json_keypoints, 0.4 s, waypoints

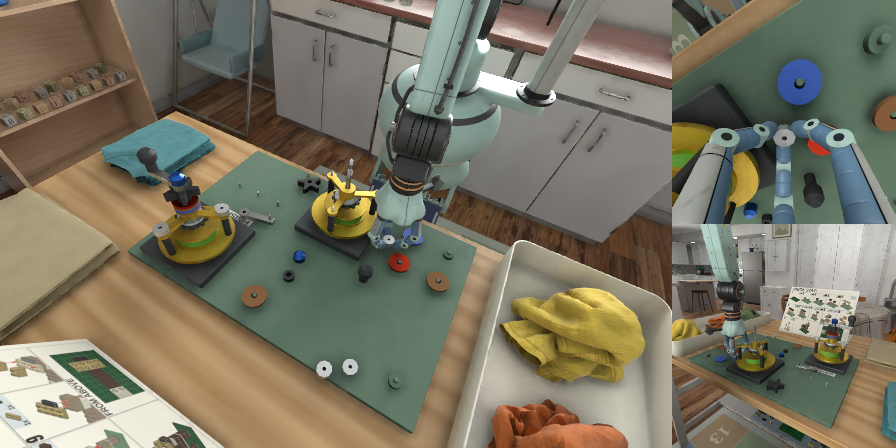R 378 59 35, 0 0 -100, 84 54 1, 19, tips 0 -17 146, 15 9 146, -15 8 147. Base. Camera 821 136 553, -60 -27 -75, -49 87 8
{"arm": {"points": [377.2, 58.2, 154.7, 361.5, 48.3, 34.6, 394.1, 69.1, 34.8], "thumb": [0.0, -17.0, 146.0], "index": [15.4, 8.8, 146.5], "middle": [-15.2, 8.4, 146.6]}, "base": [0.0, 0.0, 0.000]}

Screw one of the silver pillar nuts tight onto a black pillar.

{"arm": {"points": [370.5, 48.8, 264.1, 364.3, 39.4, 144.0, 378.4, 59.1, 144.2], "thumb": [0.0, -5.7, 140.7], "index": [-1.5, -0.4, 137.1], "middle": [1.8, -0.7, 137.1]}, "base": [-0.2, -0.3, 0.000]}
